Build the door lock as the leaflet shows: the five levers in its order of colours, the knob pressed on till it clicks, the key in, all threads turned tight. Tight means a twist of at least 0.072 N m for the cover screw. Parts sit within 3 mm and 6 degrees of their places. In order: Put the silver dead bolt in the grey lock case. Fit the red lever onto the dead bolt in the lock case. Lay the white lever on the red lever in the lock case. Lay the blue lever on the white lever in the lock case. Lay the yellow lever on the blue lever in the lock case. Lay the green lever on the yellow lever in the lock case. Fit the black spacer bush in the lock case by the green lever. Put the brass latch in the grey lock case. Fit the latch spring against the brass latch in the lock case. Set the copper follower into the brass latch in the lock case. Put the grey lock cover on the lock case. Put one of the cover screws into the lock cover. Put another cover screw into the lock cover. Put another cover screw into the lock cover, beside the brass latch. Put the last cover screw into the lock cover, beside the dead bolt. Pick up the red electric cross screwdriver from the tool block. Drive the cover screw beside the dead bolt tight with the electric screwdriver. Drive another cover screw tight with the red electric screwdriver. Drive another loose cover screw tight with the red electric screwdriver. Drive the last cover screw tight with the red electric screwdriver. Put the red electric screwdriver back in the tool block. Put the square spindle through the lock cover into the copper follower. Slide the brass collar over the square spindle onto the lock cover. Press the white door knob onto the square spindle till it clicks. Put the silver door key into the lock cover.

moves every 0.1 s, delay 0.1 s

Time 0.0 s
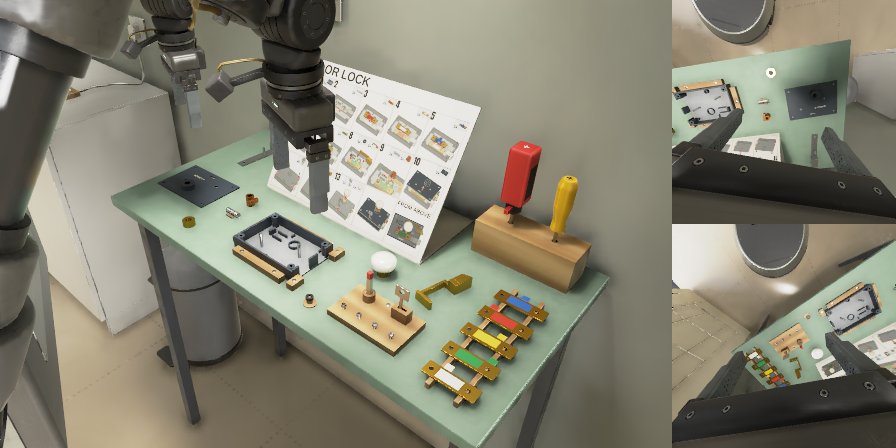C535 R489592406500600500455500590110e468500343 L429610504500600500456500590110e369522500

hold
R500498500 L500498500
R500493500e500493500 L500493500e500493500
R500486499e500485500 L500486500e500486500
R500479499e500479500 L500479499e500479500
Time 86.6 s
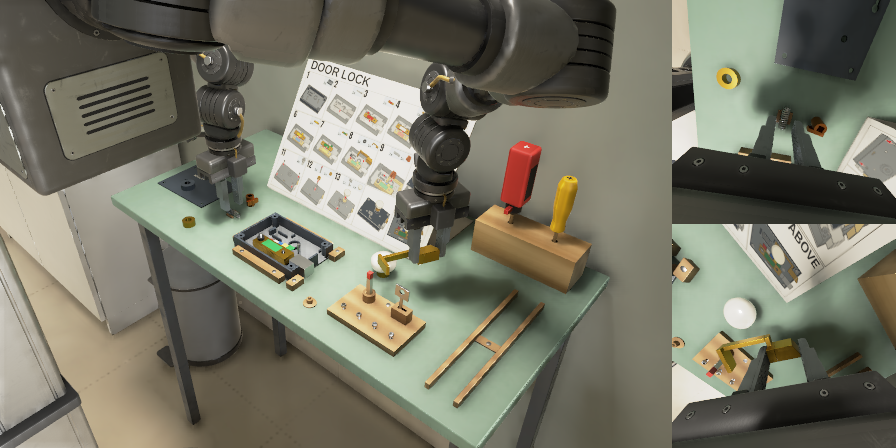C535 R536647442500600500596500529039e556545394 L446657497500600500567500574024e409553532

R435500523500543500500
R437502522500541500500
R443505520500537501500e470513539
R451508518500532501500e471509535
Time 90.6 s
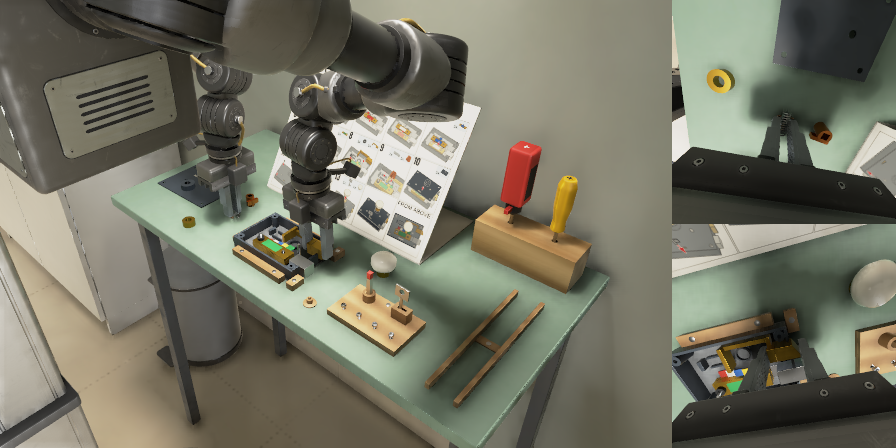C535 R491658458505600498574495432039e529563423 L446662497500600500568500573011e409556531

R499501501
R499502501501500502500
R499503500502500503500
R500504499503500503500
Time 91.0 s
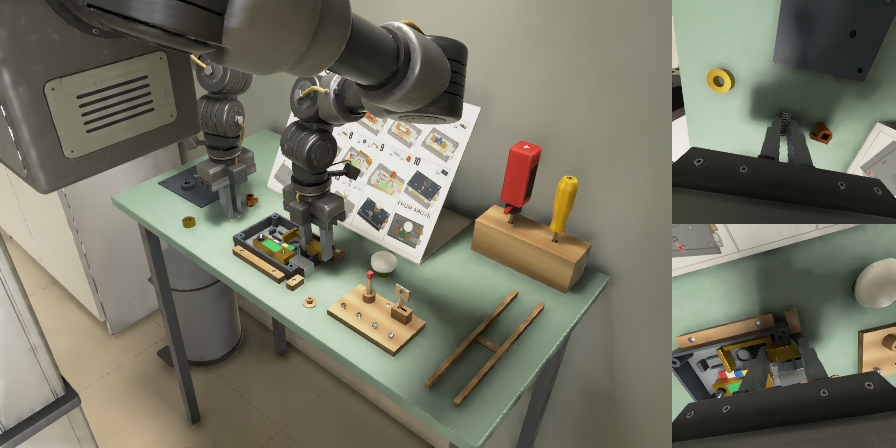C535 R491659458503600498574496432039e529563423 L446662497500600500568500573011e409556530

R500503499
R500502500501500501500
R500501500501500501500
hold
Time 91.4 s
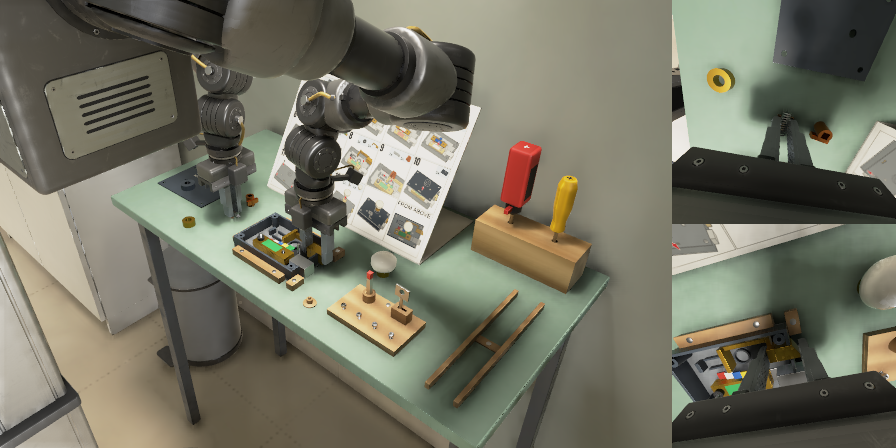C535 R491661458501600501574500432039e530564420 L446662496500600500568500573011e409556531

hold
hold
R500500500500500500510
R500500500500500500505
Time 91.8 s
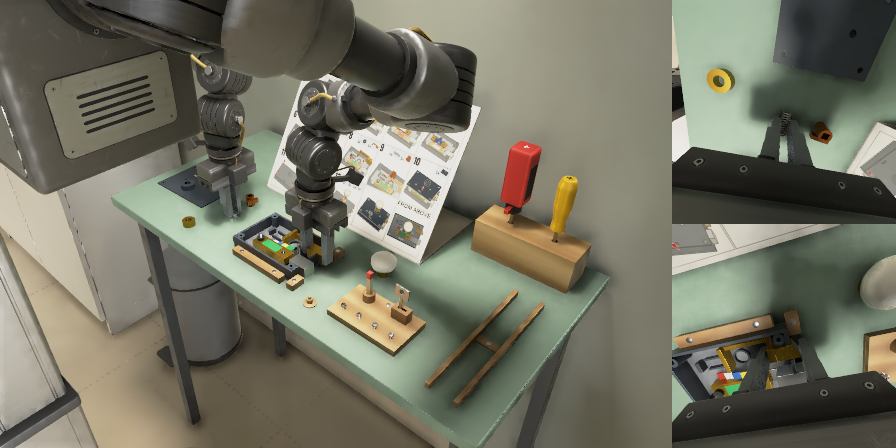C535 R491661458501600501574501432039e531564420 L446662496500600500568500573011e409556531

hold
hold
hold
hold
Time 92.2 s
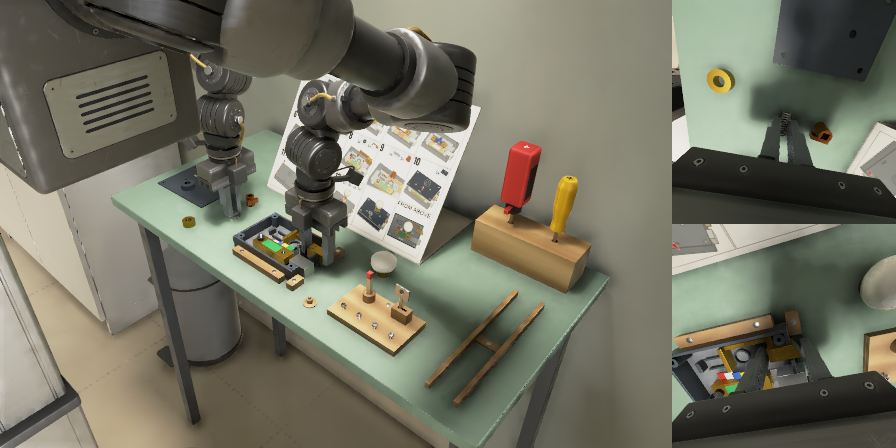C535 R491661458501600501574501432044e531564420 L446662496500600500568500573011e409556531

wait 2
R500496500 L500497500
R500490500 L500493500
R501482499 L502488498
R502478496500500500497 L504484496
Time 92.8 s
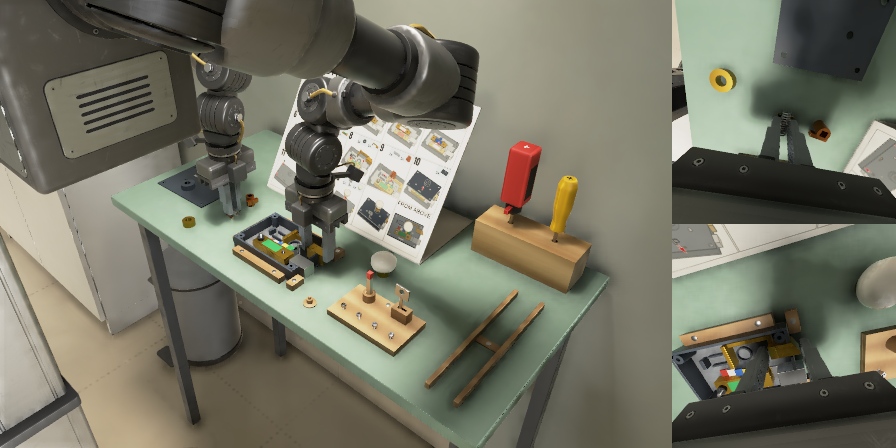C535 R491658458501600502574501432044e531563420 L446660496501600500568500573011e409555531

R505476491e513482499 L510480491
R510476483499501500490e518475497 L517479485
R516477472e524476487 L526482479
R521478463500502500491e529476477 L533487473
